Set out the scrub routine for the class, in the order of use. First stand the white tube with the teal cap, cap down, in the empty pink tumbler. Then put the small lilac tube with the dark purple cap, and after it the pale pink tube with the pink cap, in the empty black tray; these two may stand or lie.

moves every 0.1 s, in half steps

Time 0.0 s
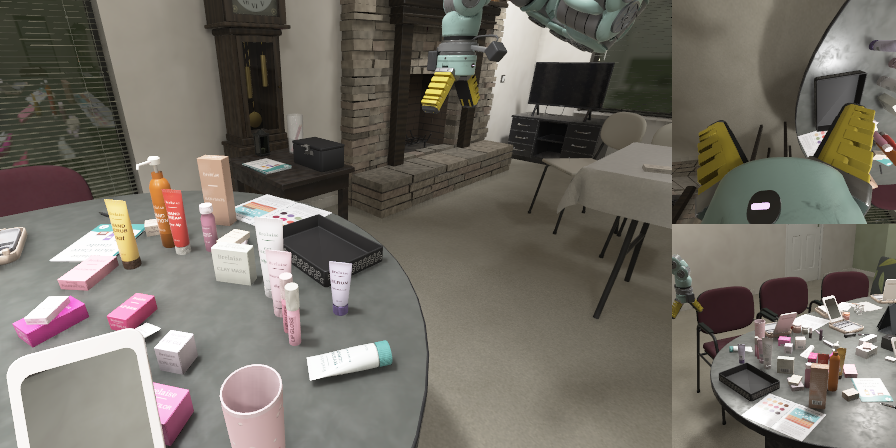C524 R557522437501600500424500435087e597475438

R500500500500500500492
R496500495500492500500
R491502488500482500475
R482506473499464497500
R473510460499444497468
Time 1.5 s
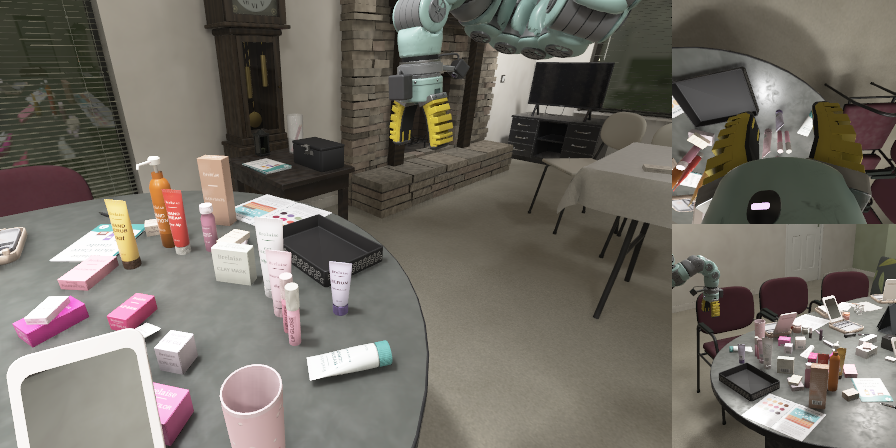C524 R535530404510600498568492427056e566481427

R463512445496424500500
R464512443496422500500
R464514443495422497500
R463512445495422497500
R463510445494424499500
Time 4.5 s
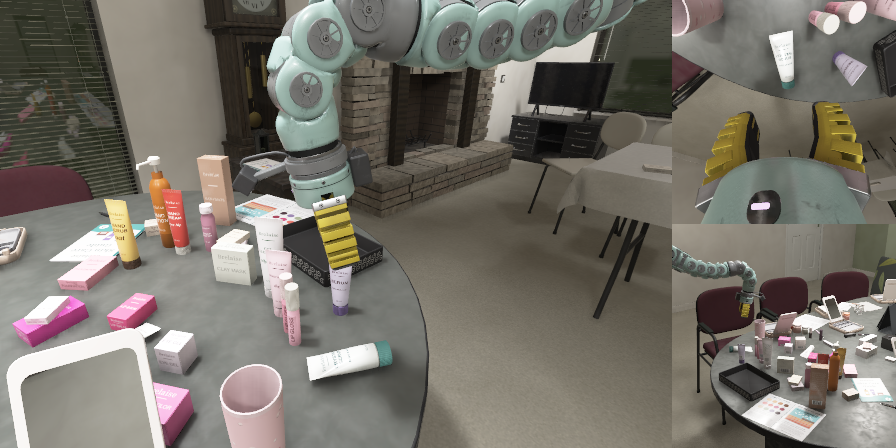C524 R501550351521598504482500598056e527491362

R498550499e499544497
R500548500e500546500
R502544501e502544501
R502540501e502542501
R500540500e502542501
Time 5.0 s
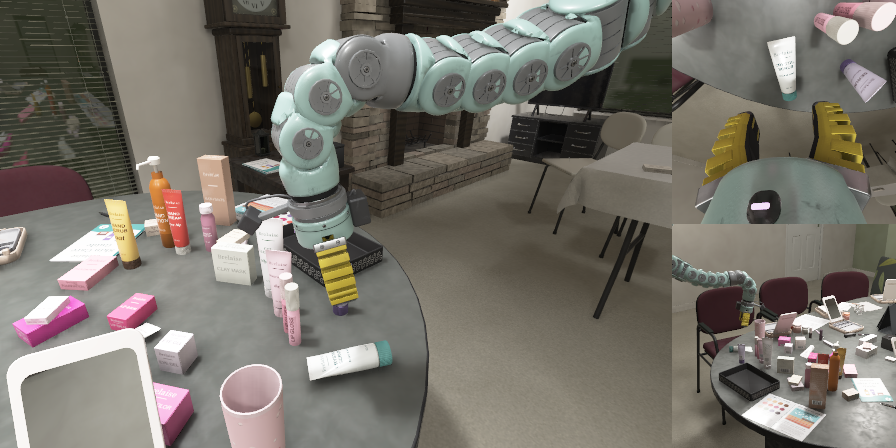C524 R500563351521598504482500598056e527502361

R500544500e500544500
R501546498e500544500
R501540498e500540500
R500534500e500536500
R499534502e500538500
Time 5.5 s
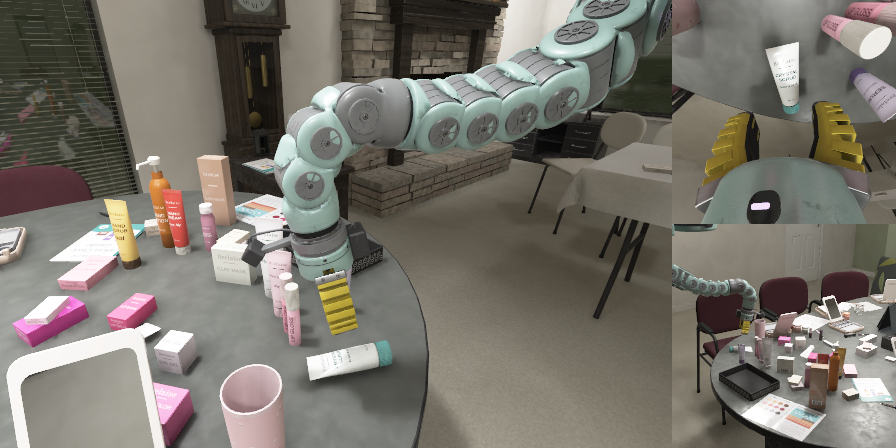C524 R501575351521598504482500598056e527513361

R500540500e500542500
R500546500e500544500
R500544500e500542500
R500536500e501540503
R500526500e501536503
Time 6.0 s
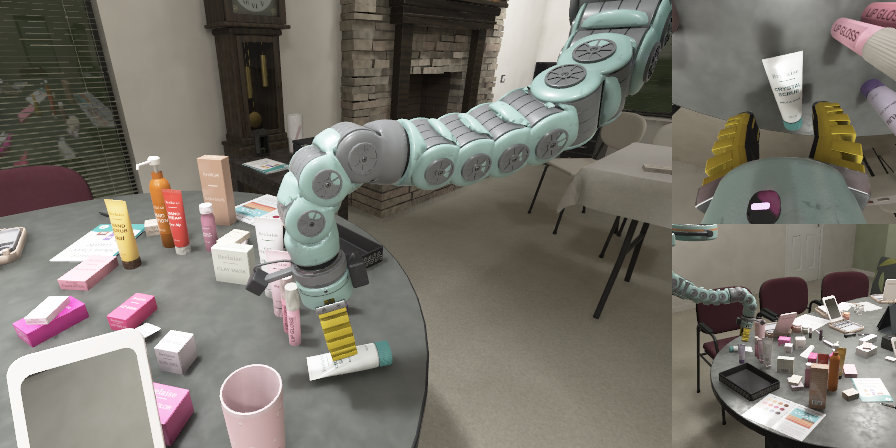C524 R501584351521598504482500598056e527524361

R500514500e501524503
R498504499
hold
hold
hold
hold
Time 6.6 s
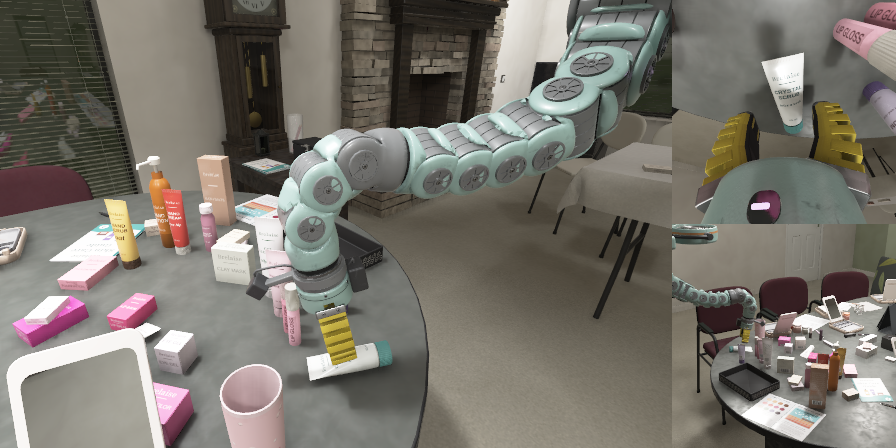C524 R501586351521598504482500598056e527527362

R501512503
R501526505
R504544509500502500500e501528510
R505554510e502538515
R508556510
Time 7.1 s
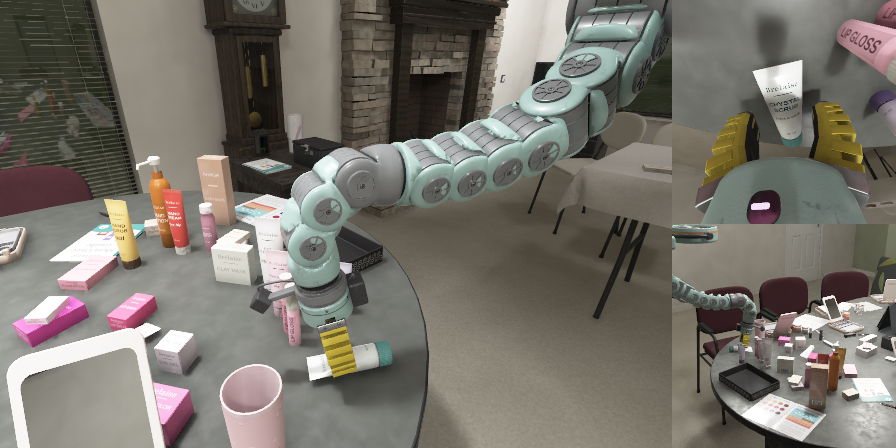C524 R501594353521598504483500598056e527532363

R506548506499500502500
R503532502e502516504
R501518503e501514505
Re502508504
hold
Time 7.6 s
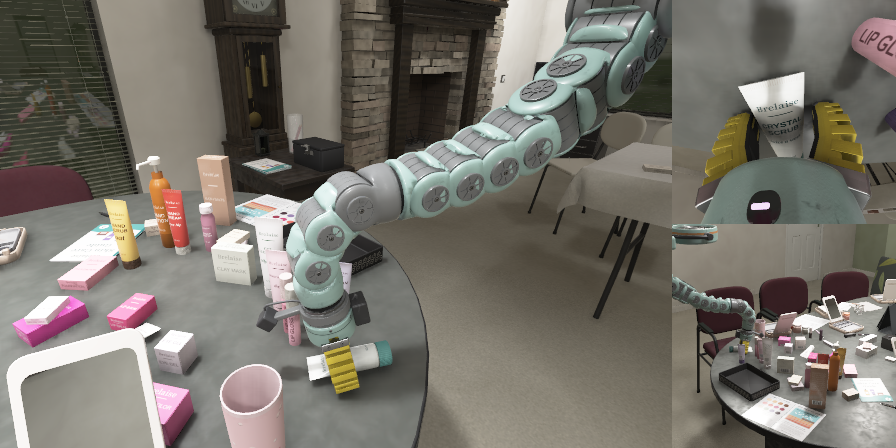C524 R502602354520598503483500599056e527535363

R502502501500500500460
R502502501500500500460
R501502498500500500460
R501502498500500500490
R502504497500500500490
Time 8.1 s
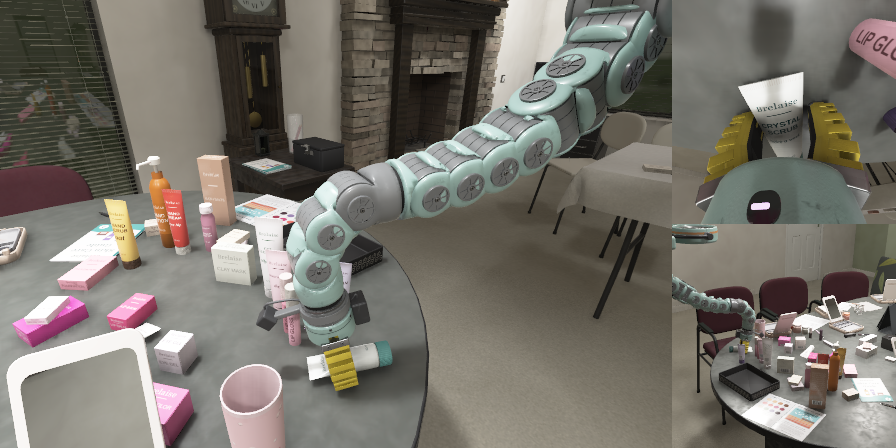C524 R502602354520598504483500599045e528535363

R503504499500500500460
R504504498498500499490
R503504499498500499490
R504504498498500499490
R504506498500500500490
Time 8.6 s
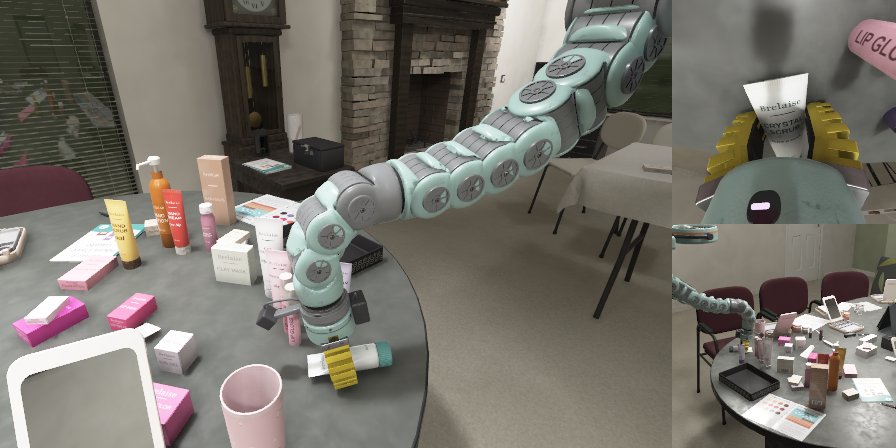C524 R502602354520598503483500599043e528536364

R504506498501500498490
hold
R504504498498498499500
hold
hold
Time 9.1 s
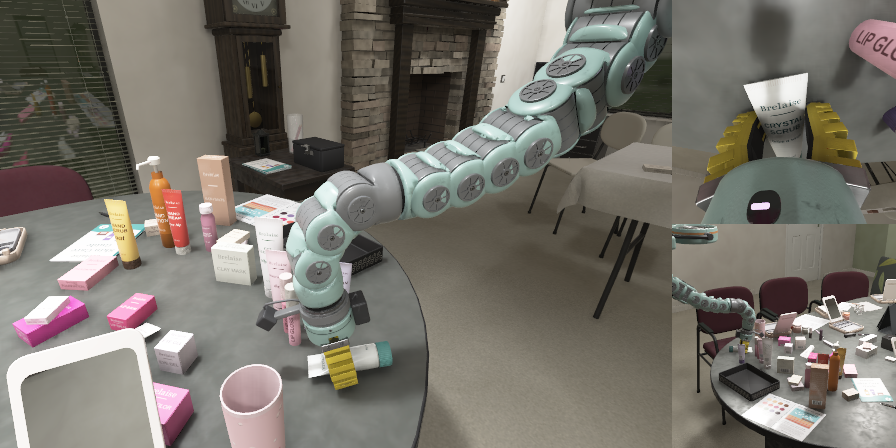C524 R502602354520598504483499598042e528535363

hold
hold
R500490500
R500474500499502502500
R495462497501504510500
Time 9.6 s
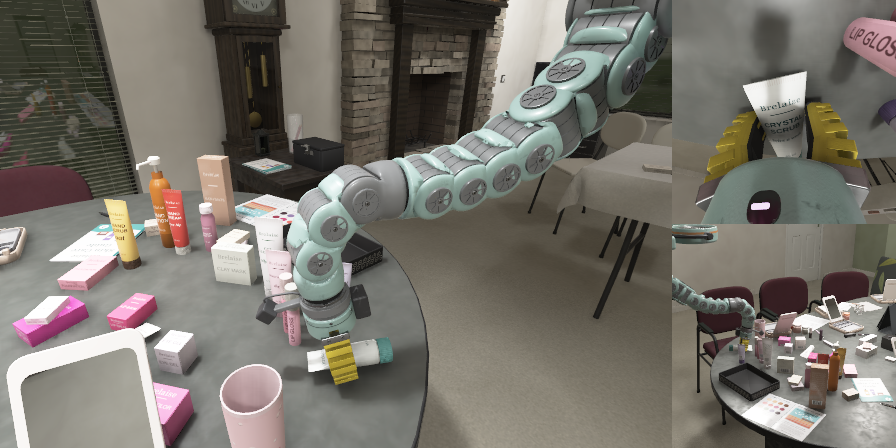C524 R502598354518598504483499599044e529536364

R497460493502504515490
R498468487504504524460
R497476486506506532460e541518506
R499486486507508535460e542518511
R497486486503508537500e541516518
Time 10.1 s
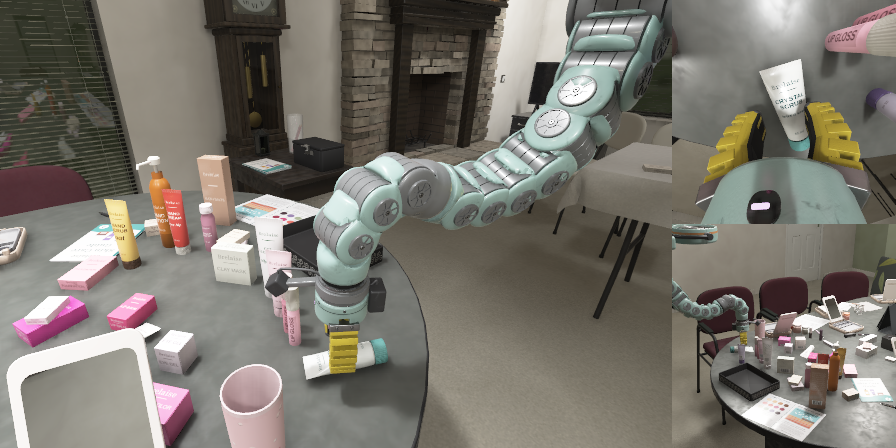C524 R501591351492599508490491599044e538541367

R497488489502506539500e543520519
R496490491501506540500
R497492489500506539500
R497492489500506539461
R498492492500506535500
